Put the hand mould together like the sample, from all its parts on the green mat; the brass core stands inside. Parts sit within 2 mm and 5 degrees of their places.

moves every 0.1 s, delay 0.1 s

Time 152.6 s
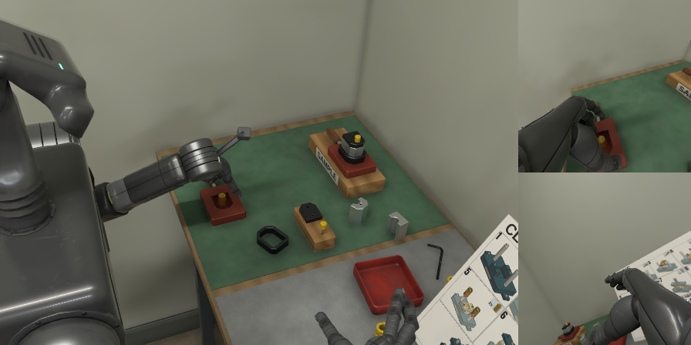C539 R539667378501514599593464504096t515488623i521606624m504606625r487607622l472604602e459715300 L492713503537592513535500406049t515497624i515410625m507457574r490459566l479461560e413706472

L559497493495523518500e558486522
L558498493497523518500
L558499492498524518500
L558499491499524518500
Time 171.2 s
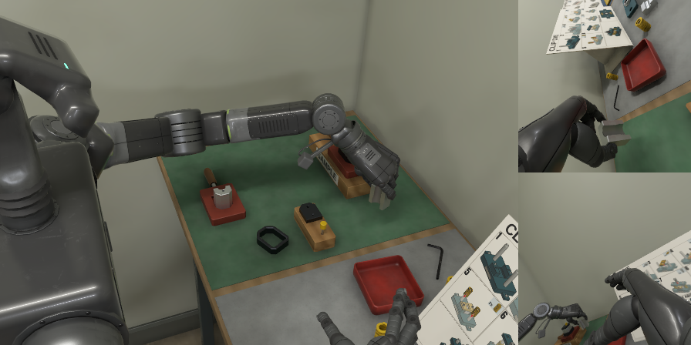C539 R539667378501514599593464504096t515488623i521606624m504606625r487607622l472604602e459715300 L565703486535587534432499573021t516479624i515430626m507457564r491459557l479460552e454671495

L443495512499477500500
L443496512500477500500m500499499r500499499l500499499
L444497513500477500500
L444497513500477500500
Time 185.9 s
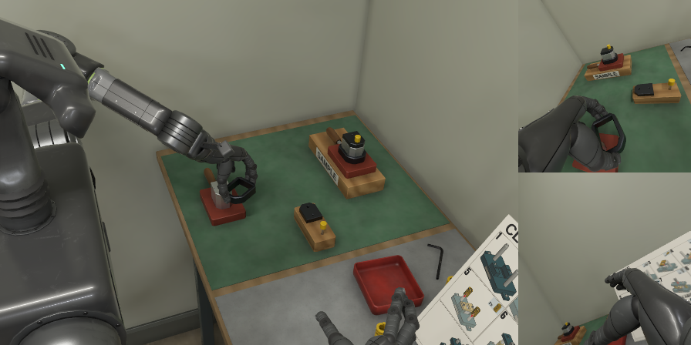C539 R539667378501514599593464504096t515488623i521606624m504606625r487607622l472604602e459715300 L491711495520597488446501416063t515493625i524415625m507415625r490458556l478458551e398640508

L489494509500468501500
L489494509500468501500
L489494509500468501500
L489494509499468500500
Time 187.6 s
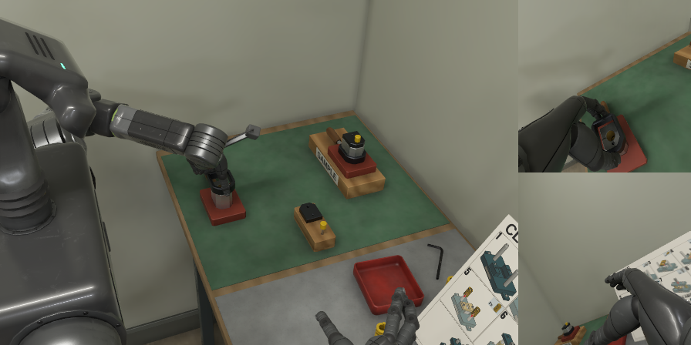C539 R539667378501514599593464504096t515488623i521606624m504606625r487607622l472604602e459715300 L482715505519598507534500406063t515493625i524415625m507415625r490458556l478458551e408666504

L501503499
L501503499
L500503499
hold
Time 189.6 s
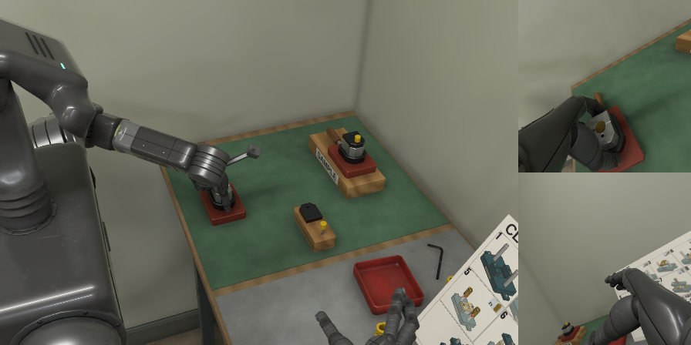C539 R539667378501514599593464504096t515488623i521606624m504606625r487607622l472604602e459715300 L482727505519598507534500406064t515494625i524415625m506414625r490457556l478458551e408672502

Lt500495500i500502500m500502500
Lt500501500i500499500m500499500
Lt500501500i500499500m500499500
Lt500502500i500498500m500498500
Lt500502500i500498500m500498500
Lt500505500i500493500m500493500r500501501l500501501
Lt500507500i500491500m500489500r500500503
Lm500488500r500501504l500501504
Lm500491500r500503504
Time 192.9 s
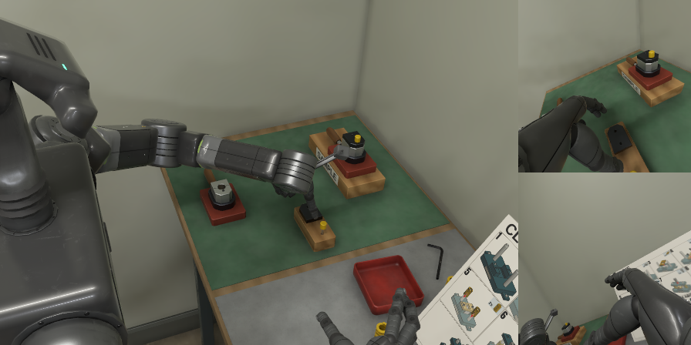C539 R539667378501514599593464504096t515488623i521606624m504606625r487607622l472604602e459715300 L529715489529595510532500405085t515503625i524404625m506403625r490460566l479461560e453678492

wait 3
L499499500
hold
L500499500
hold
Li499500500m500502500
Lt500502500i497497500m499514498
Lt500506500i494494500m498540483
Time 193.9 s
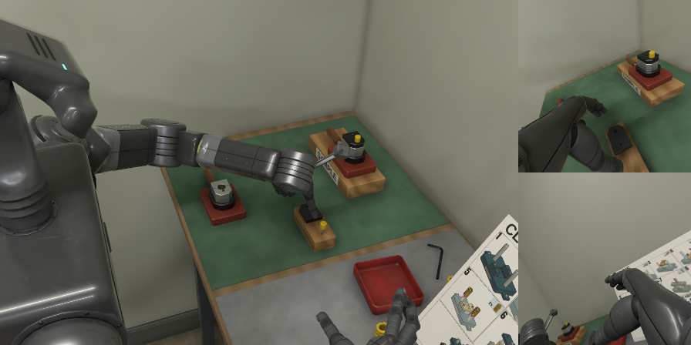C539 R539667378501514599593464504096t515488623i521606624m504606625r487607622l472604602e459715300 L529715489529595510532500405084t515503625i524404625m506404625r490460566l479461560e453678492

Lt500508499i493492499m499546464
Lt500506498i494495498m501534454
Li497498499
hold
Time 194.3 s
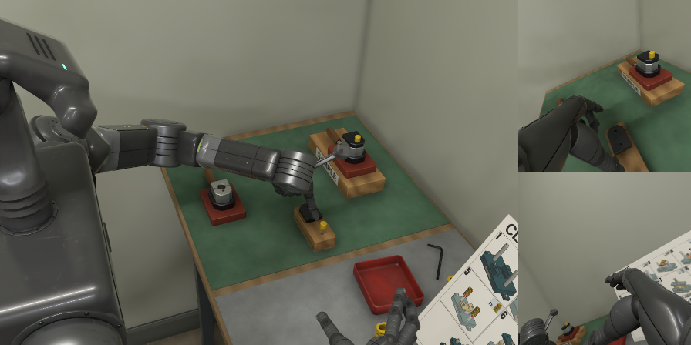C539 R539667378501514599593464504096t515488623i521606624m504606625r487607622l472604602e459715300 L529715489530595510532500405070t515511623i516397625m506455582r490460566l479461560e453678492

Lt502501500m500501496
hold
Lt500492501i500503501
L500501500t499486501i500509501
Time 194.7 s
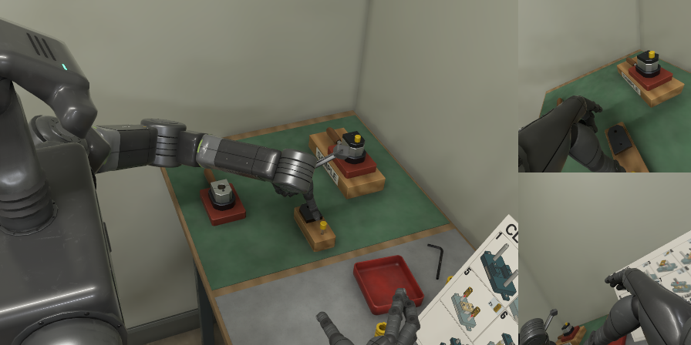C539 R539667378501514599593464504096t515488623i521606624m504606625r487607622l472604602e459715300 L529715489530595510532500405071t516512623i515395624m506457574r490460566l479461560e453678492

L501503500t499485501i500512501
L501505500t500493500i500512500
L502506500t500496500i500505500
L502506501t500496500i500502500
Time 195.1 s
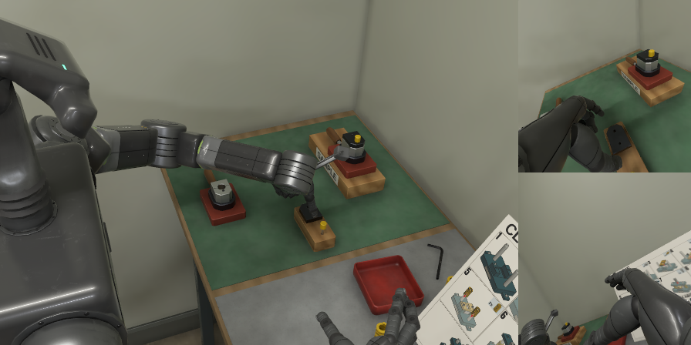C539 R539667378501514599593464504096t515488623i521606624m504606625r487607622l472604602e459715300 L530716489529595510532500405049t515497624i515409625m506457574r490460566l479461560e453679491

L502506501t500498500i500502500
L501506501
L502506500
L502506500
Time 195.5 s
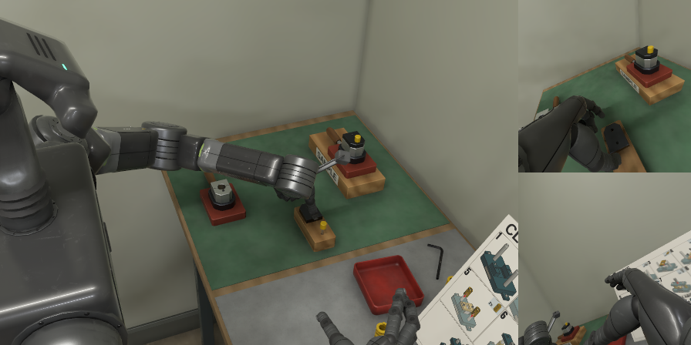C539 R539667378501514599593464504096t515488623i521606624m504606625r487607622l472604602e459715300 L531719490529595510532500405045t516494624i515411625m506457574r490460566l479461560e453680491

L502506500
L502506501
L502506500
L501506500
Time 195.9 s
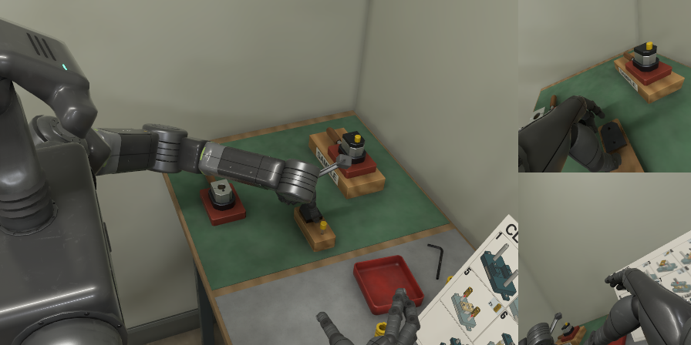C539 R539667378501514599593464504096t515488623i521606624m504606625r487607622l472604602e459715300 L532722490530595510532500405045t516494624i515412625m506457574r490460566l479461560e453681490

L501506500
L502505500
L502503500
L501502500
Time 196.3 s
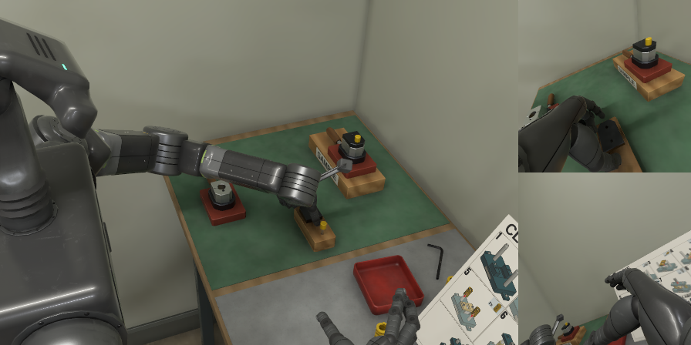C539 R539667378501514599593464504096t515488623i521606624m504606625r487607622l472604602e459715300 L532724490529595510532500405045t516494624i515412625m506457574r490460566l479461560e453681489

hold
L500501500t499500500
hold
hold
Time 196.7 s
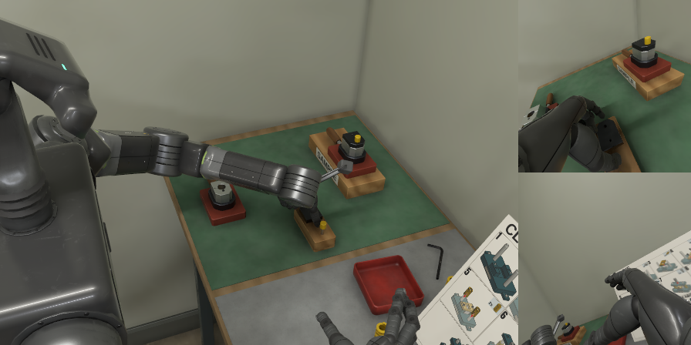C539 R539667378501514599593464504096t515488623i521606624m504606625r487607622l472604602e459715300 L533725490530595510532500405045t515494624i515412625m506457574r490460566l479461560e453681489

Lt499499500i499501500
Lt500495500i500506500
hold
Lt500494500i500505500
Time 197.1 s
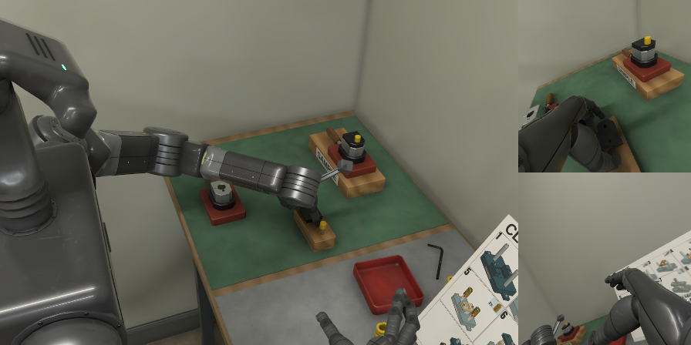C539 R539667378501514599593464504096t515488623i521606624m504606625r487607622l472604602e459715300 L533725490530595510532500405043t515494624i515415625m506457574r490460566l479461560e453681489

L500501501500499500500i500505500
Lt500495500i500505500
Lt499495500i500505500
Lt500495500i500499500
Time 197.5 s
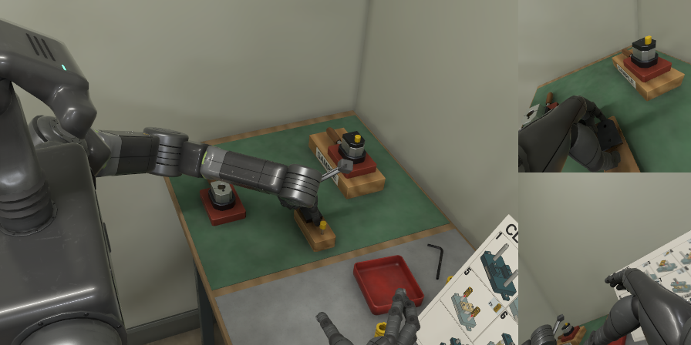C539 R539667378501513599593464504096t515488623i521606624m504606625r487607622l472604602e459715300 L533725490530595510533499406038t516491624i515420625m506457574r490460566l479461560e453682489

Li500499500
Lt500495500
L499500500t499494500
hold
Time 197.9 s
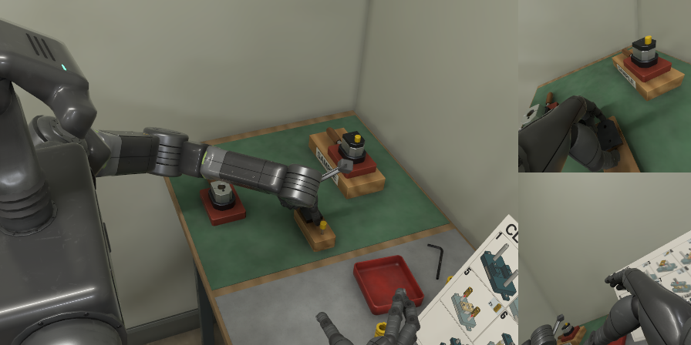C539 R539667378501513599593464504096t515488623i521606624m504606625r487607622l472604602e459715300 L533725490530595510533499406036t516490624i515420625m506457574r490460566l479461560e453682489

Lt499495500
Lt499495500
hold
Lt499495500
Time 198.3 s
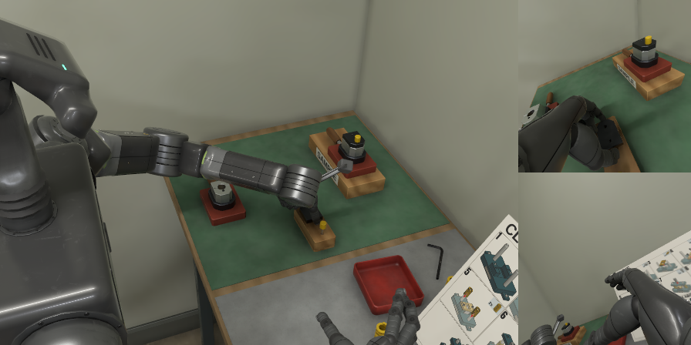C539 R539667378501514599593464504096t515488623i521606624m504606625r487607622l472604602e459715300 L533725490530595510533499406033t516487624i515420625m506457574r490460566l479461560e453682489

hold
hold
Lt499499500i500501500
Lt500492499i501508499m500500499r500500499l500500499
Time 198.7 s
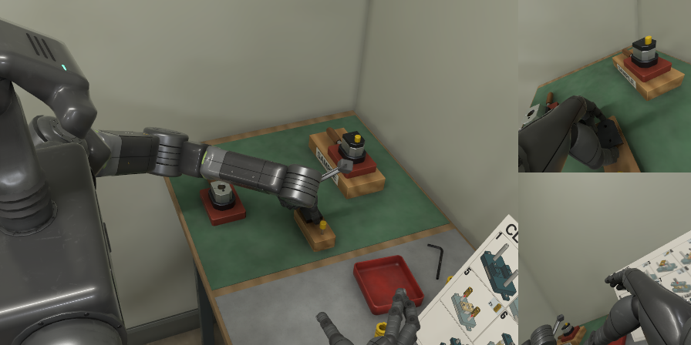C539 R539667378501513599593464504096t515488623i521606624m504606625r487607622l472604602e459715300 L533725490530595510533499406032t516485624i515420625m506457574r490460566l479461560e453682489

Lt500486498i501515498m501500497r500500497l500500497
Lt500482497i501517498l501500497
Lm500500497r500500497
L500501500t501481497i502517497m500500497r500500497l501499497
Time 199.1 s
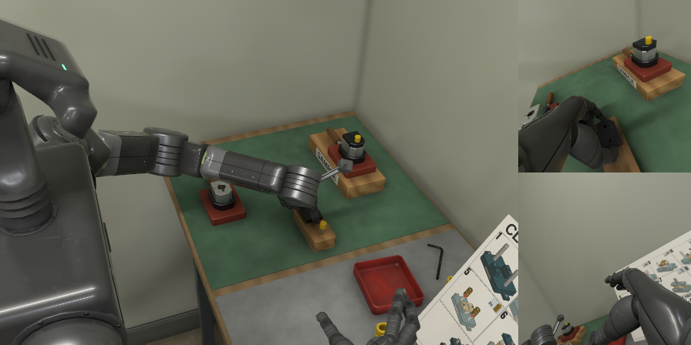C539 R539667378501514599593464504096t515488623i521606624m504606625r487607622l472604602e459715300 L532725490530595510533499406029t516484624i515422625m507457572r490460563l479461557e453682489

Li502517497m500500497
Lt501482497m500500497r500500497l500500498
Lm500500497r500500497l500500498
hold
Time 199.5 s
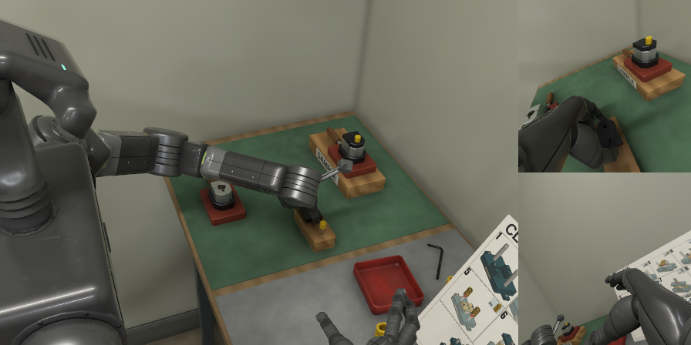C539 R539667378501513599593464504096t515488623i521606624m504606625r487607622l472604602e459715300 L532725490530595510533500406029t516484624i515422625m506457568r491460560l479461554e453682489

L500497500m500500497r499499498l500499498
L500490500
L501484500e502492504
L500481500m500499498r500499499l500499499
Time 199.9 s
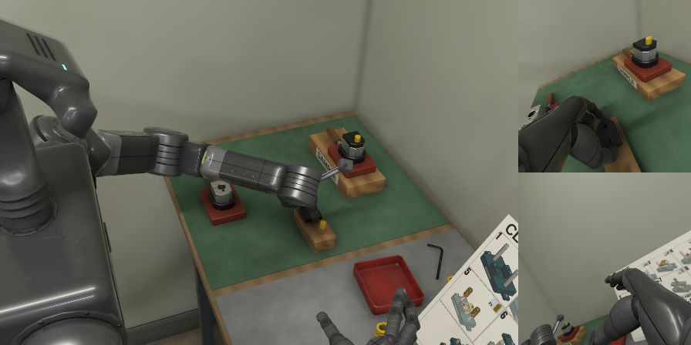C539 R539667378501514599593464504096t515488623i521606624m504606625r487607622l472604602e459715300 L532723490530595510533500406029t515484624i515422625m506457565r490459558l479460552e454680489

L499478499500502500500
L498473500500503500500
L494473502500510500500r500499499l500499499
L488481504500519500500
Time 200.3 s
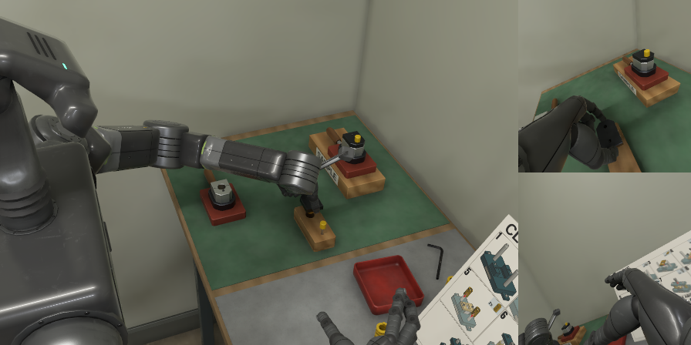C539 R539667378501514599593464504096t515488623i521606624m504606625r487607622l472604602e459715300 L532714490530595509530500404030t515484624i515422625m506456563r490459557l478459551e452676493

L484488505500527500500
L482492505500530500500e455479525
L482493506500531500500e452475523
L482495505500531500500e451474519
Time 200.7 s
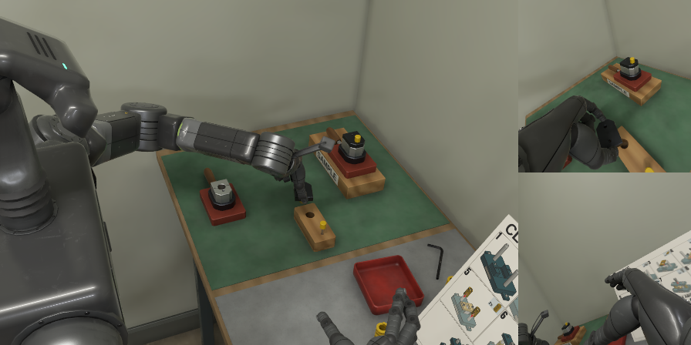C539 R539667378501514599593464504096t515488623i521606624m504606625r487607622l472604602e459715300 L526709492531595498492500400030t515484624i515422625m506456563r490458556l478458551e435669503

L483496505500531500500e452472516
L483497505499531499500
L483496505499531499500
L483496506500531500500
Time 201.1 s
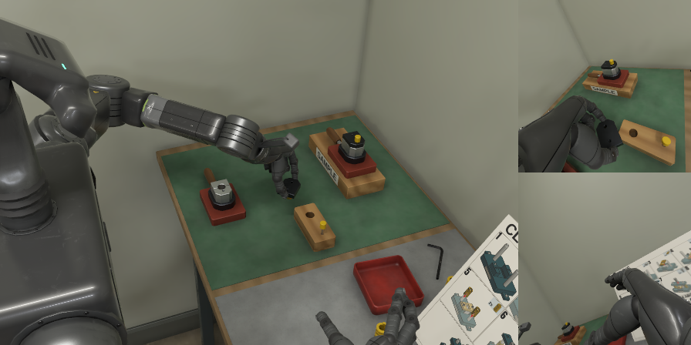C539 R539667378501514599593464504096t515488623i521606624m504606625r487607622l472604602e459715300 L520709494528595486455500411030t515484624i515422625m506456563r490458556l478458551e421660507

L484496505500531500500
L485497505499531500500
L485496506499530500500
L485496506500529500500
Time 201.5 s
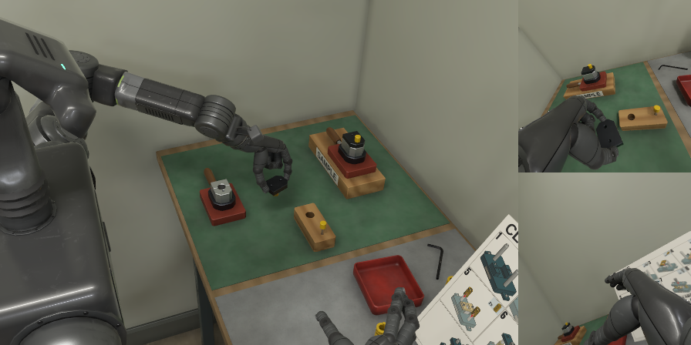C539 R539667378501514599593464504096t515488623i521606624m504606625r487607622l472604602e459715300 L512708496518595475420499439030t515484624i515422625m506456563r490458556l478458551e407648509

L486496506500529499500
L487496505500529499500
L486496504500529500500t503482497i501517497m500499500r500499500
L486497504500530500500
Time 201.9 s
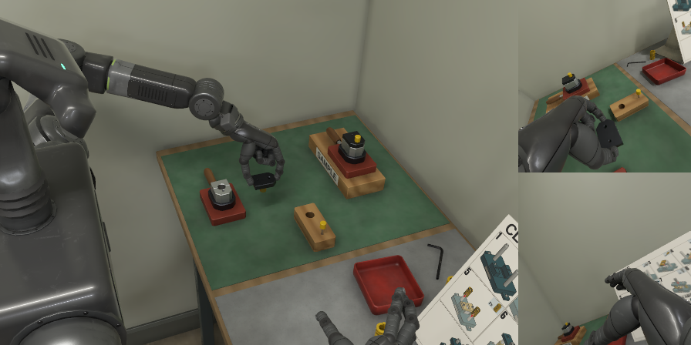C539 R539667378501514599593464504096t515488623i521606624m504606625r487607622l472604602e459715300 L505707499506595469402500481030t515484624i515422625m506456563r490458556l478458551e402643509

L485496503499531500500
L485496502499532500500
L486496502500532500500
L485497503500531500500
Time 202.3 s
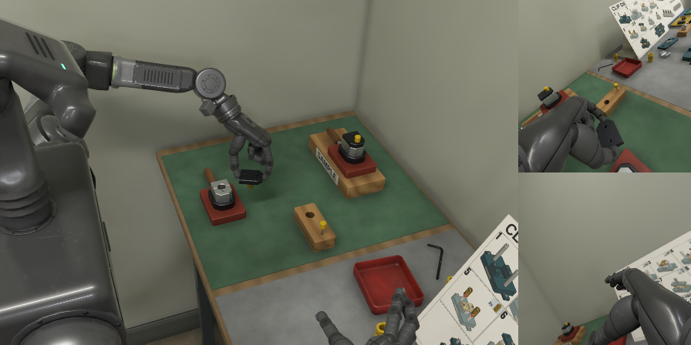C539 R539667378501514599593464504096t515488623i521606624m504606625r487607622l472604602e459715300 L498706500492595469403500525030t517484624i514422625m506455563r490457556l478458551e406646509

L485497503500531500500
L484497503500531501500t500482497
L485496503500532501500e522511501
L484496503500532501500e522507501
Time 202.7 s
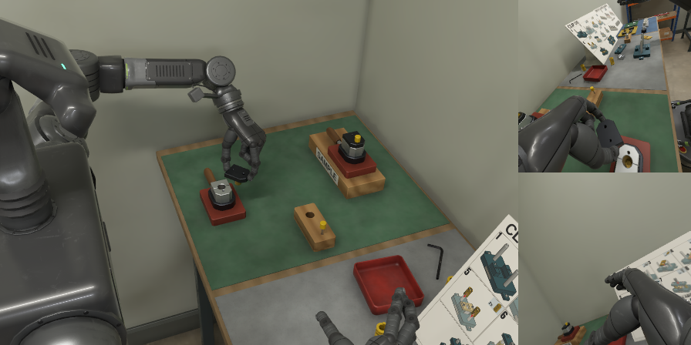C539 R539667378501514599593464504096t515488623i521606624m504606625r487607622l472604602e459715300 L490705503480595476423500564030t517484624i514422625m506455563r490457556l478458551e413651509

L485497502500530500500
L485499502501528501500
L488502501501524501500
L492509500501517501500
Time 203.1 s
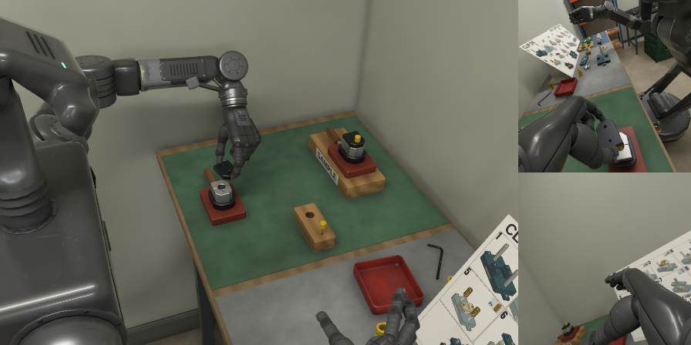C539 R539667378501514599593464504096t515488623i521606624m504606625r487607622l472604602e459715300 L485705504473595484451500587030t516484624i514422625m506455563r490457556l478458551e418652509

L496512500500509501500
L498508499
hold
hold
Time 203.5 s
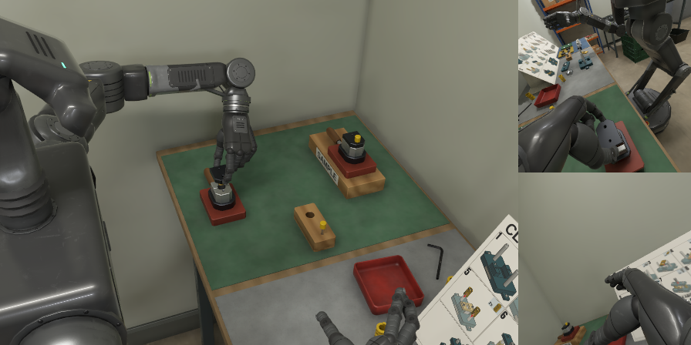C539 R539667378501514599593464504096t515488623i521606624m504606625r487607622l472604602e459715300 L482709505470595489466500594030t516484624i514422625m506455563r490457556l478458551e421655509

hold
hold
L500499499501502498500
L500500499501504497500
L500502499
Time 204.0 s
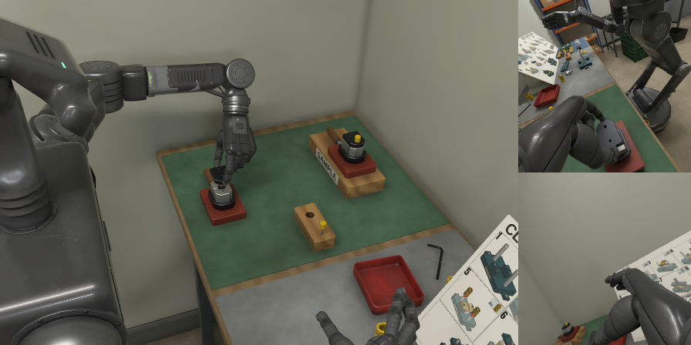C539 R539667378501514599593464504096t515488623i521606624m504606625r487607622l472604602e459715300 L482709505472595491469500595030t516484624i514422625m506455563r490457556l478458551e420655509

L500503499
L500503499
L501503499
L501504499
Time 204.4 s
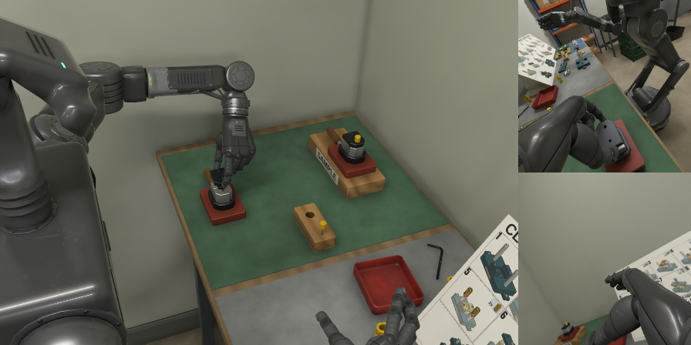C539 R539667378501514599593464504096t515488623i521606624m504606625r487607622l472604602e459715300 L482711505472596491470500595030t516484624i514422625m506455563r490457556l478458551e421655509

L501506499
L500506499
L500506499
L500506499t500482497
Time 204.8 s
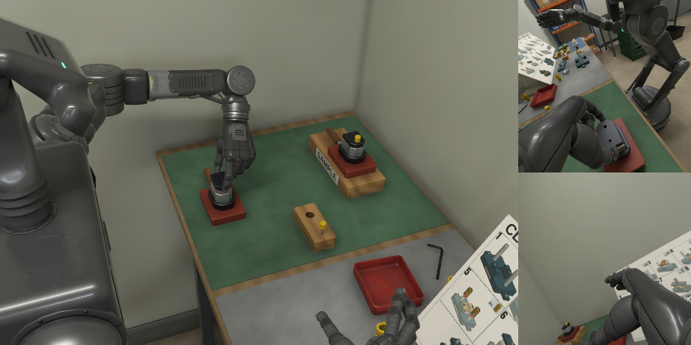C539 R539667378501514599593464504096t515488623i521606624m504606625r487607622l472604602e459715300 L482714505472596491469500595030t516484624i514422625m506455563r490457556l478458551e421656508

L501505499
L501504499
L501503499
hold
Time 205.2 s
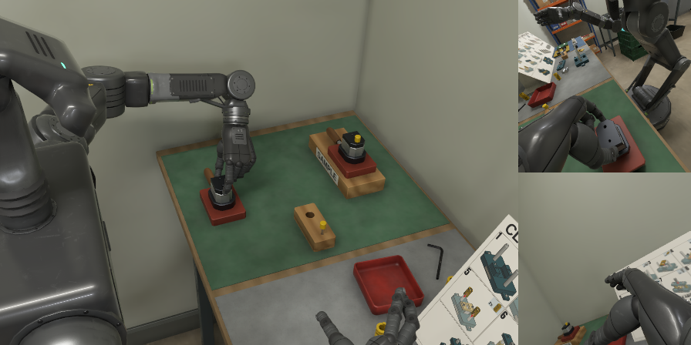C539 R539667378501514599593464504096t515488623i521606624m504606625r487607622l472604602e459715300 L482716505472596491470500595030t515484624i514422625m506455563r490457556l478458551e422657508

hold
L500500500t501486498i502513498
Lt500495500i500504500
Lt500501500i500499500
Lt500502500
Lt500502500i500499500
Lt500503500i500499500
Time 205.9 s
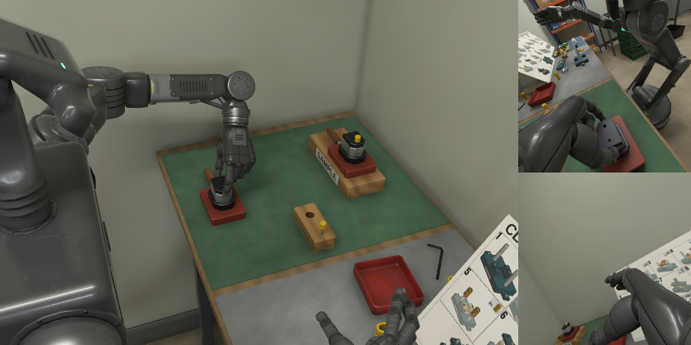C539 R539667378501514599593464504096t515488623i521606624m504606625r487607622l472604602e459715300 L482717505472596491470500595033t515485624i514419625m506455563r490457556l478458551e422657508

Lt500506500i500495500m500501502r500501501l500501501
Lt500507500i500492500m500501505r500503503l501503503
Li500495500m500500506r500502506l500501504
Lm500500506l501502504
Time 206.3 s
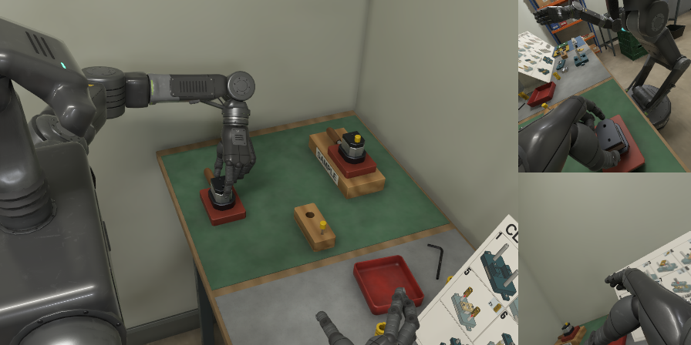C539 R539667378501514599593464504096t515488623i521606624m504606625r487607622l472604602e459715300 L482717505472596491470500595043t515492625i514412625m506456567r490460559l478460553e422657508

Lm500500505r500500503l501501505
Lm500501505r500500502
L501498499r500500502l500500503
Lr500500502
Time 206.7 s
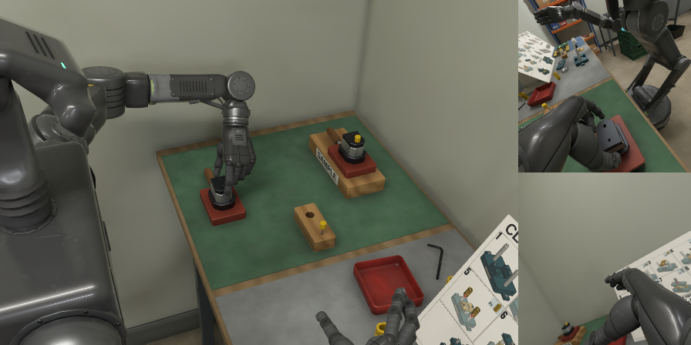C539 R539667378501514599593464504096t515488623i521606624m504606625r487607622l472604602e459715300 L482717505472596491470500595044t515493624i514413625m506456574r490460563l479461558e422657508

L500496499r500500502
L500488499r500500502l500500501
L503479497501501499500
L515476489502502494500
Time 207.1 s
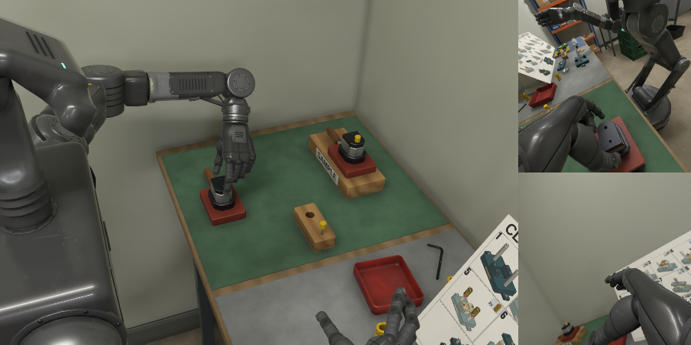C539 R539667378501514599593464504096t515488623i521606624m504606625r487607622l472604602e459715300 L482712505473596492470500595044t515493624i514413625m506456574r490460566l478461560e421656508

L528479481504503488500
L540487474505503483500
L546494470506504481500
L549498468506504479500e512507498
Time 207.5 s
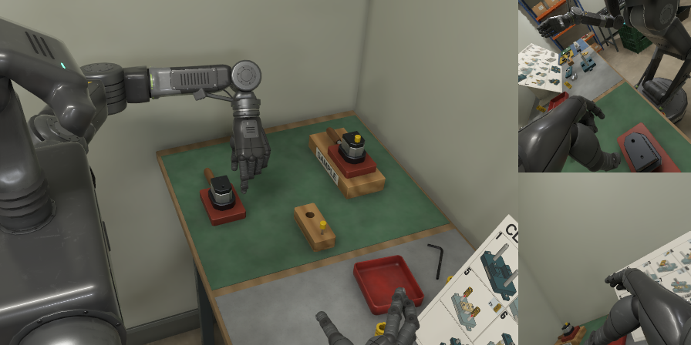C539 R539667378501514599593464504096t515488623i521606624m504606625r487607622l472604602e459715300 L498707495493600499475499597044t515493624i514413625m506456574r490460566l478461560e423657508

L549499468505504478500e513507498
L549500468505504478500
L549500468505504478500
L545500471504504480500
